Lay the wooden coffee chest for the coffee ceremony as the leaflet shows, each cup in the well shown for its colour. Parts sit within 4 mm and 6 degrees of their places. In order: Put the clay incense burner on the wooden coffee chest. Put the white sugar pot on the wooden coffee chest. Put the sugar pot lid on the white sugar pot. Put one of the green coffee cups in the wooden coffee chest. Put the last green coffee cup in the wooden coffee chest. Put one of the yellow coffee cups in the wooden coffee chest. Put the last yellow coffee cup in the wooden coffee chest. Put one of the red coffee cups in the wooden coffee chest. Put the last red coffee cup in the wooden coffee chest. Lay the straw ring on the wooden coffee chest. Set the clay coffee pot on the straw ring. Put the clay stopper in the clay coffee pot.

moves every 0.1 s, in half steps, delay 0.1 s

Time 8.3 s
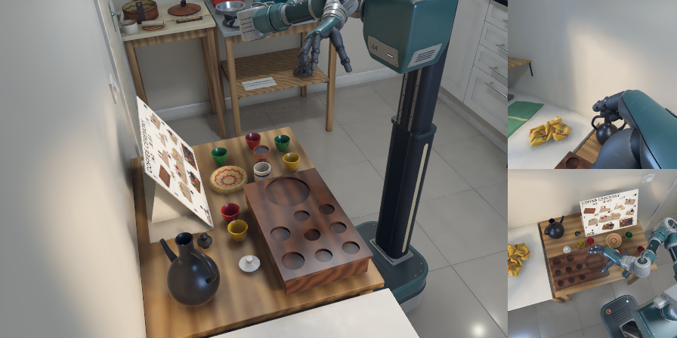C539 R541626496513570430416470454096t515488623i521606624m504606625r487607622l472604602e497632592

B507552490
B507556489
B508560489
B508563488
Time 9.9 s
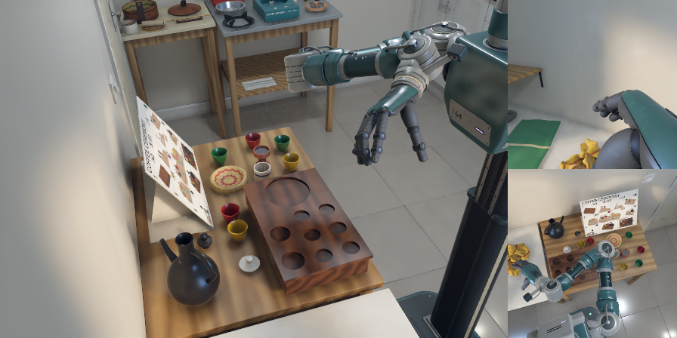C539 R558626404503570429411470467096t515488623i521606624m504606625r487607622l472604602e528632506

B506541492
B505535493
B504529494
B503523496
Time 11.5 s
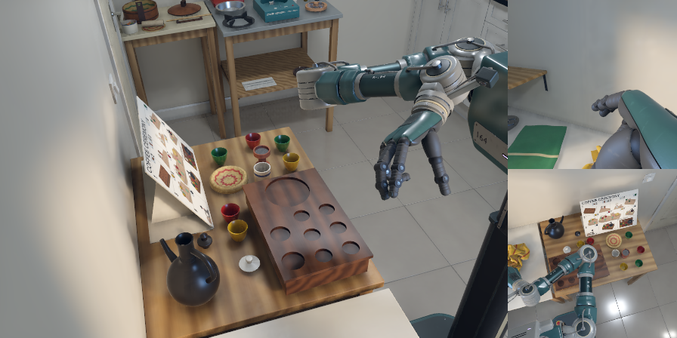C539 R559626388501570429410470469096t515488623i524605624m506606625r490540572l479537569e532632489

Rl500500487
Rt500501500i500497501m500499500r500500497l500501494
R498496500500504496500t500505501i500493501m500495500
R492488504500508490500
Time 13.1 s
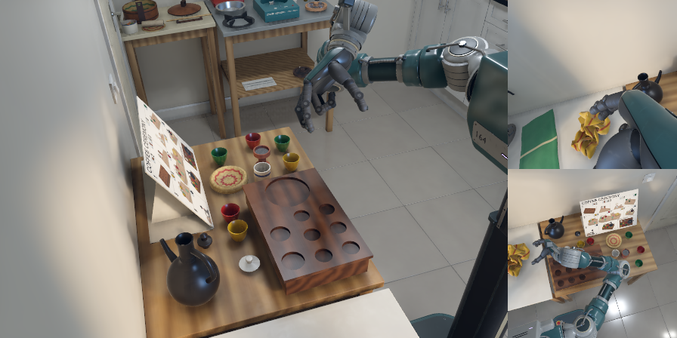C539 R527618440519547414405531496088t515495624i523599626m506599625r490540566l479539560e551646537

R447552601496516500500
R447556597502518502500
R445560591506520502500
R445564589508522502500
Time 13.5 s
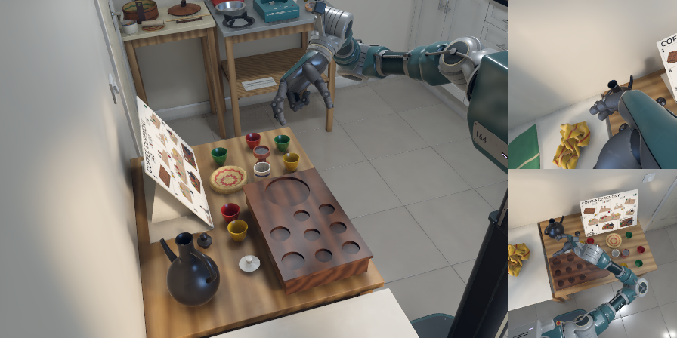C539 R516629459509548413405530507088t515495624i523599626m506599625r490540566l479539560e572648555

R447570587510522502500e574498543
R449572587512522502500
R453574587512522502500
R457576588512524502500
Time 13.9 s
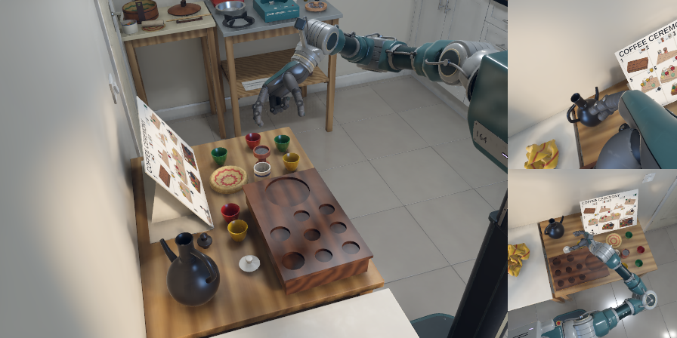C539 R503646480493555417407527526088t515495624i523599626m506599625r490540566l479539560e586649562

R465580590512524502500
R471580590512524504500
R477580592512524504500
R481582594510524504500
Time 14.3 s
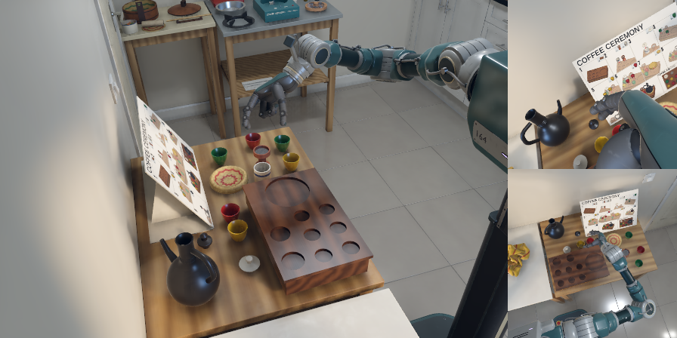C539 R497661498480561423412523541088t515495624i523599626m506599625r490540566l479539560e596660561

R487582594510524504500
R493582594510526504500
R495582594510526506500
R499582594510526506500
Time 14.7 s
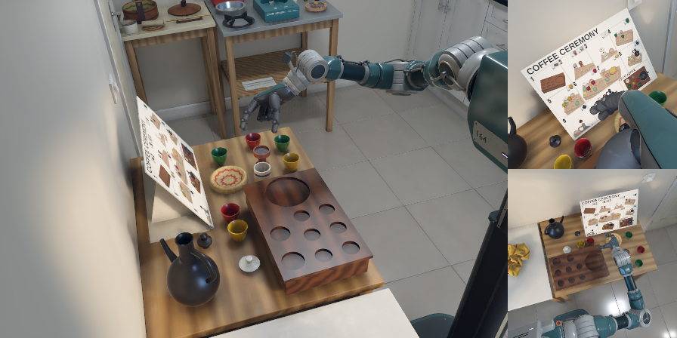C539 R494679519465565432420516557088t515495624i523599626m506599625r490540566l479539560e608670557

R503582594510528506500e548534479
R507580594510528504500
R509578590510528504500
R511574586510526504500
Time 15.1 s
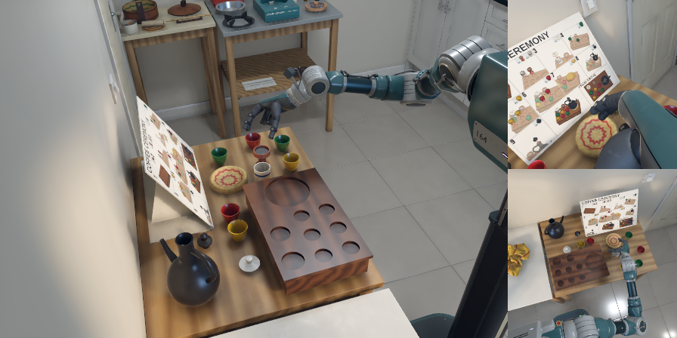C539 R494698543449568447434508575088t515495624i523599626m506599625r490540566l479539560e617677553

R511568576510524504500
R511560568508522502500
R511550556506520502500
R509542548506518502500
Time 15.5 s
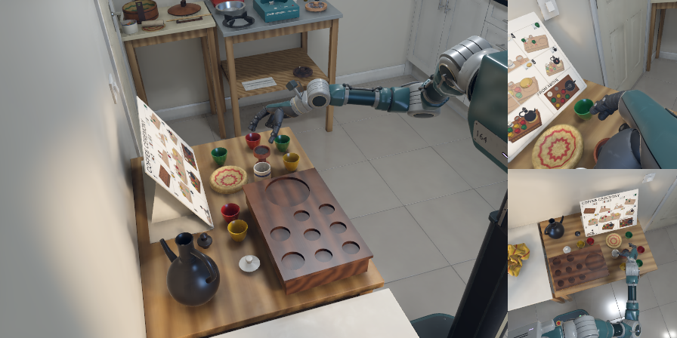C539 R496710558441570459446503584088t515495624i523599626m506599625r490540566l479539560e621683547

R506532538506514500500
R506524528506510500500
R504514516504506500500
hold
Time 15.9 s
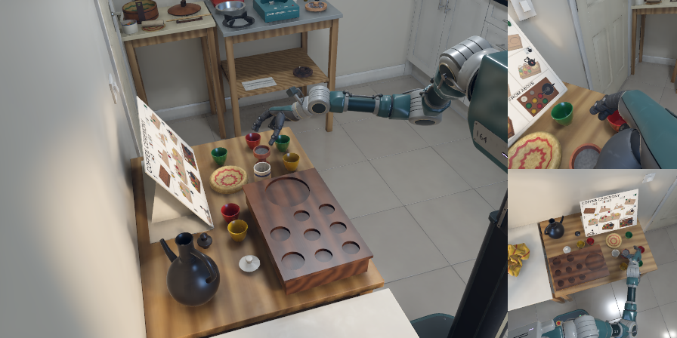C539 R496715563439571465451500587088t515495624i523599626m506599625r490540566l479539560e621686544

R502498500
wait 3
R502498496
hold
R502498496
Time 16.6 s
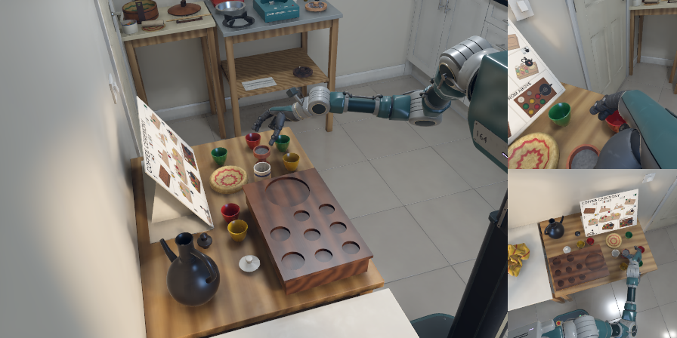C539 R497715563438571466451500587088t515495624i523599626m506599625r490540566l479539560e621686544

hold
hold
R508516492t500501500m500499500
R510536488t500507500i500494500m500493500e506508490
R502552486t500512500i500489500m500488500e498514484
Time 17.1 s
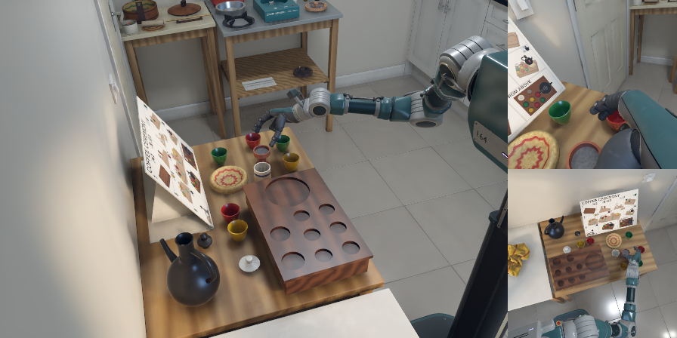C539 R497718562439571465451500587085t515497624i523597626m506597625r490540566l479539560e622687542

R492556488t500512500i500490500m500488500e486516482
R488548490t500511500i500490500m500488500e482514484
R490534492t500511500i500490500m500488500e484508488
R494516494t500509500i500490500m500495500e490504494
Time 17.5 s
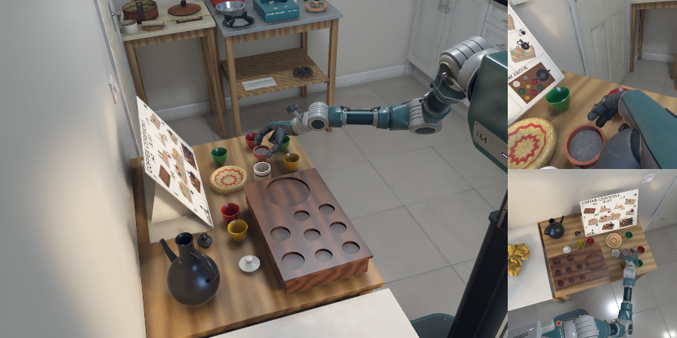C539 R495729561438571465451500587055t515512625i523582626m506581626r490540566l479539560e619690539

Rt500498500i500496500e496500500
Rt499500500i500500499m500499500
Rt500505499i500498499m500496499r500500499l500500499
R502500498t500511499i500496499m500494499r500500497l500500497
Rt501512499i500495500m500494499l501500497
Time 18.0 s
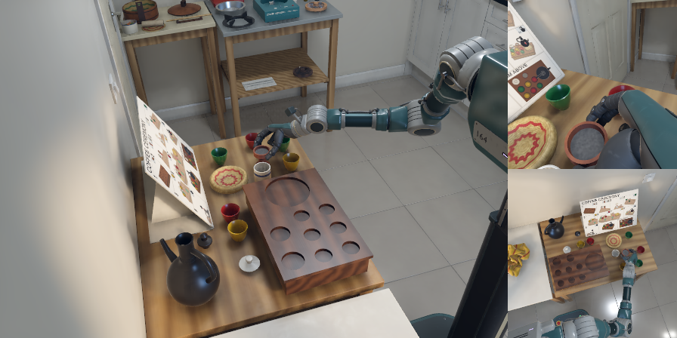C539 R495729560438571465451500587054t515512624i524580625m506580625r490540565l479539559e619691538

Rt500512499i500494500m500493499r500500497
Rm500492499r500500497l501501497
R502496498t500512499i499494500
R502482498m500493499r500500497
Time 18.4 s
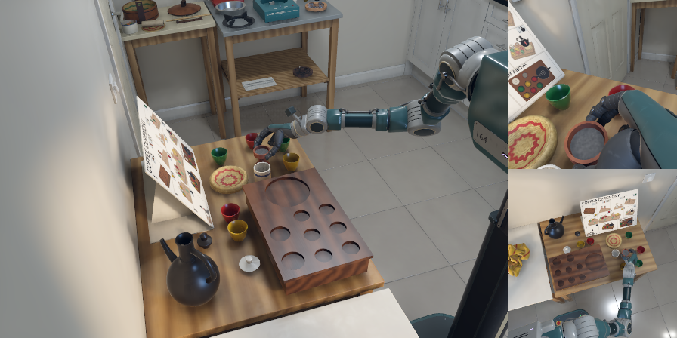C539 R495729560439571466451500587053t515512624i524580625m506580625r490540561l479540555e619691538

R502464498r500501497l500500498
R502440496
R504424492t502513499r500501497l500500498
R506406486e504478526
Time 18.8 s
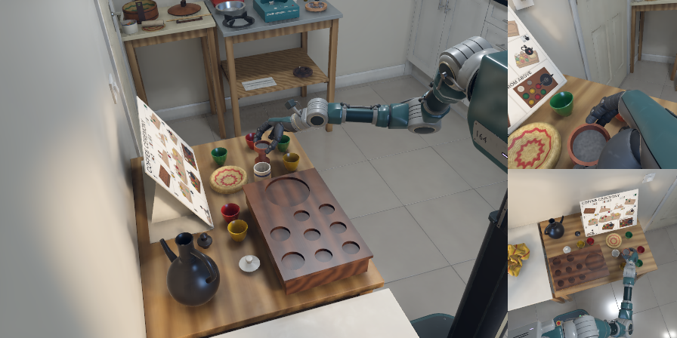C539 R495718560438571466451500587052t514512624i523579626m506580626r490541558l479540553e620689540

R506398472500498500500e502478528
R507400452500496500500i500496499r500501499l500501499e498484520
R509412432500494500500e494492508
R511432412500492500500e494500498
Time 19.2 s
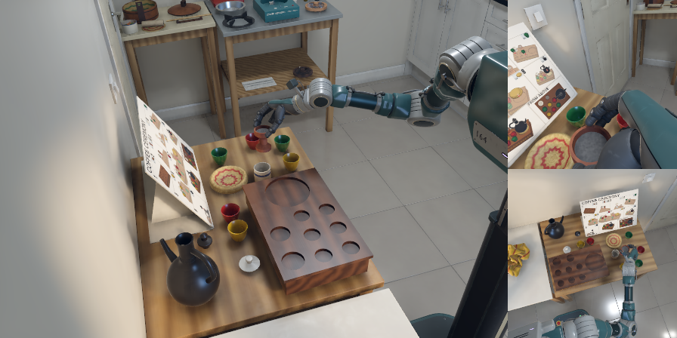C539 R497698551439571465449500586050t516514624i524576625m506581626r490542557l478541551e620686544

R511454398500492500500i500499500m500491498r499501499l500501499e492510490
R511474392500492500500e490518480
R511486388498490500500e490520474
R513496386498490500500e490522470
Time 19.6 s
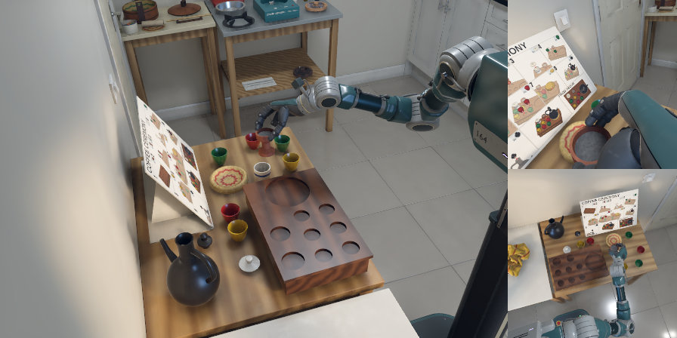C539 R499692525442571460444500583050t516514624i524576625m506581626r490542556l478542551e618689540

R515504386500490500500e490526466
R515508386500490500500e488528462
R513510386500492502500e486526458
R513512388500492502500
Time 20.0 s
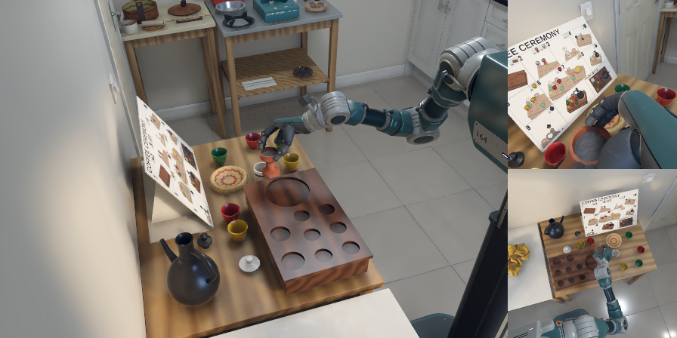C539 R501694504444571457439500580050t516514624i524576625m506581626r490542556l478542551e615696531

R513516388500490500500
R513518388498490500500
R513520390498490500500e489522446
R513522398500492500500t499511498i499500500r500501500e491518450
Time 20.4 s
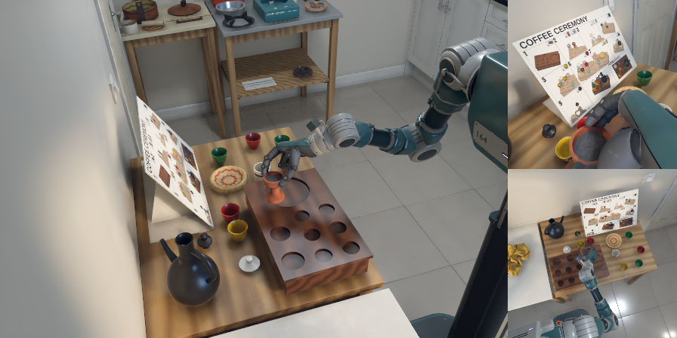C539 R504698477447570453434500575049t516514624i524576625m506581626r490542556l478542551e612701518

R513524410500492500500e495516452
R511524424500494500500e500514458
R509524440500494500500e502510468
R508524460e506506480
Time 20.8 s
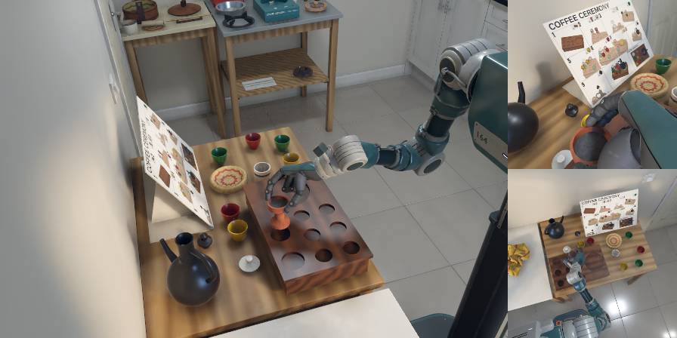C539 R505703463449571451431500572050t515514624i523576625m505581626r490543556l478542551e612705509

R506522478e508502490
R504512490
hold
hold
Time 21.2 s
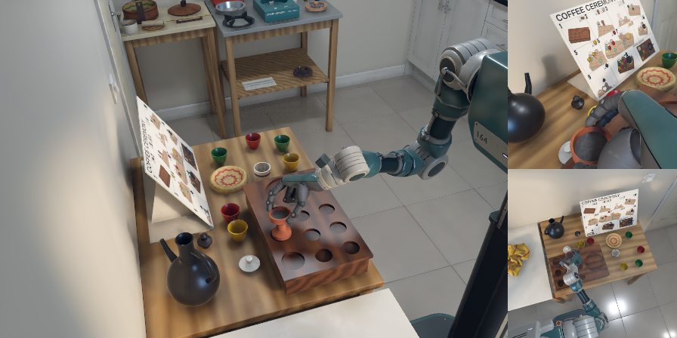C539 R505706461449571451430500572050t515514624i523576625m505581626r490543556l478542551e613705507

Rt501510499m501490497
hold
R502500498504500504500
R502502494510500508500
R504504492512500510500
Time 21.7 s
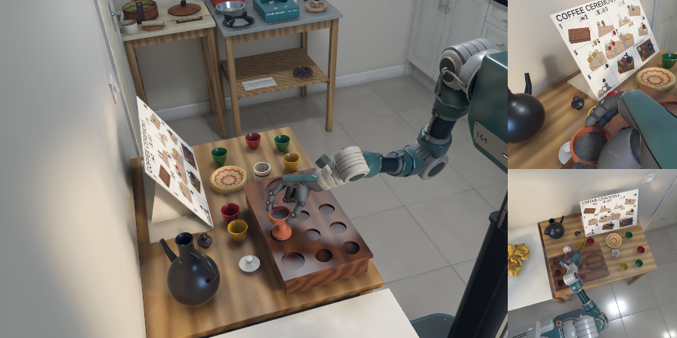C539 R505707460447571453430496572050t515514624i523576625m506581625r490543556l478542551e614705507

R504502492512500510500
R504504496
R502506498
R502508500500500502500
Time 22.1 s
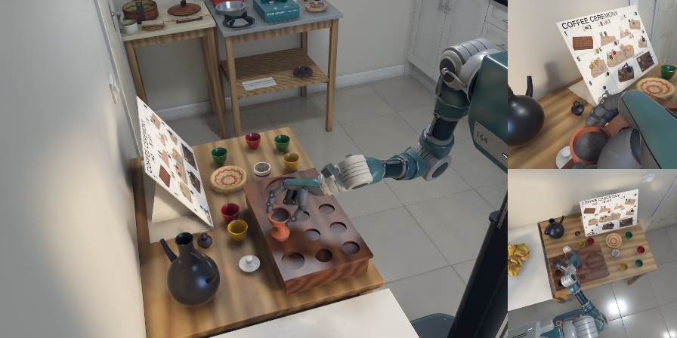C539 R505708460444571457431489571050t516514624i523576625m506581625r490543556l478542551e615705506

R502506500
hold
R504500498
hold
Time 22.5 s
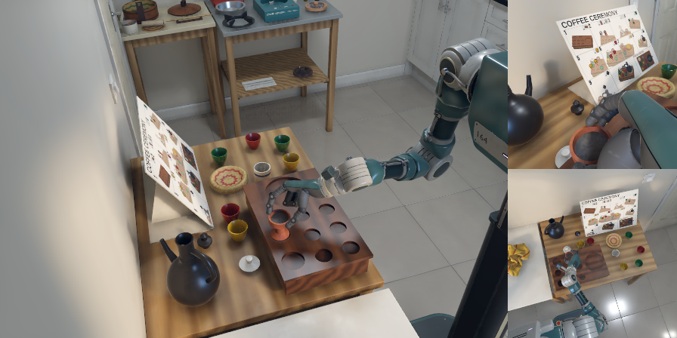C539 R505709460444571457431488571050t516513624i523576625m506581625r490543556l478542551e616705506

hold
R502498498t499505500m500495499
Rt499500500m500499500
Rt500499500i500501500m500501500
Rt500499500i500502500m500502500
Rt500498500i500503500m500502500
R504496500t500497500i500504500m500502500
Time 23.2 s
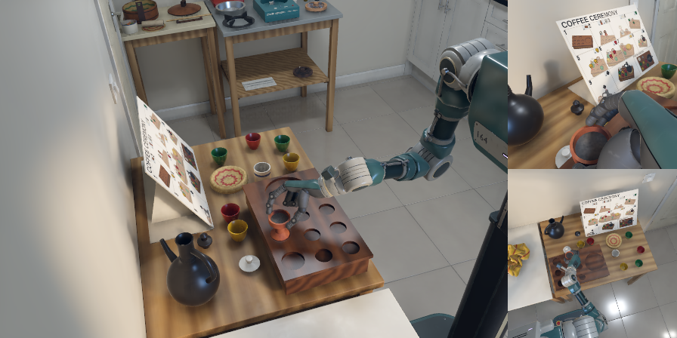C539 R505709460444571457431488571054t516512624i523579625m506584626r490543556l478542551e616705506

R504484506500502500500t500492500i500510500m500508500r500498503l500499503
R506472516500504498500t500487500i500515500m500512500r500497504
R506466540500510498500t499486500i500516500m500514499r500498506l501498506e494496518
R505466566500516498500i500511500m500508499r500499503l501499503e498494526
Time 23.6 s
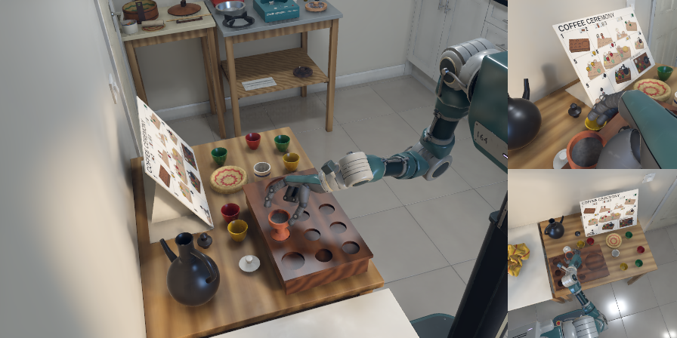C539 R506703466442571460434489575083t515498624i523595625m506597625r490540561l478540555e615705508

R503476588498520496500r500500502e504492528
R501488598498524496500r500500502l500500502e510492526
R499502600498526496500e512492526
R497508600498526494500r500500502e510494522
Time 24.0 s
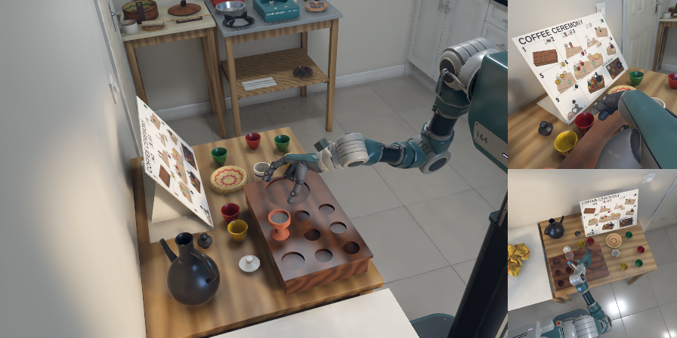C539 R505702487438572469448493585088t515495624i523598625m506598625r490540563l478540557e617703513

R497514600498526494500r500500502l500500502e508494520
R495518598498526496500r500500502e508494518
R495522598498526496500r500500502l501500501e504494516
R495524598498526494500l501500501e500494514
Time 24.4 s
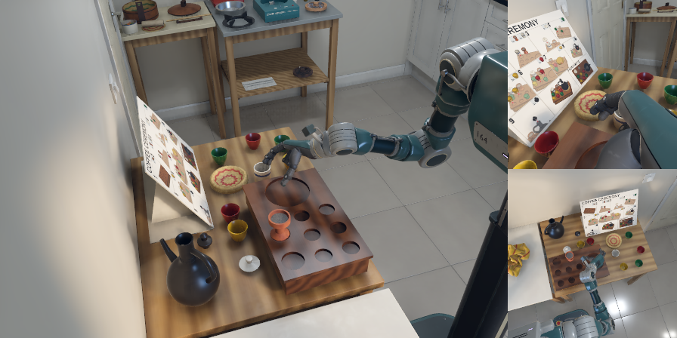C539 R504706509436574479465496594088t515495624i523598625m506598625r490540566l478540559e618702517

R493528596498526494500e498494512
R491534594500524496500e494496510
R491538592500524496500e490498508
R491542588498524496500e486498506
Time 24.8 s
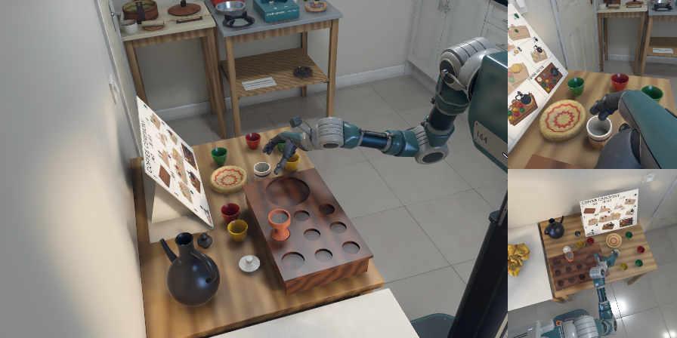C539 R502713528436576488480498598088t515495624i523598625m506598625r490540566l479539560e617701520

R491544574498520496500e484498502
R491544558500516496500e484500500
R490538536500512498500e486500498
R492532520
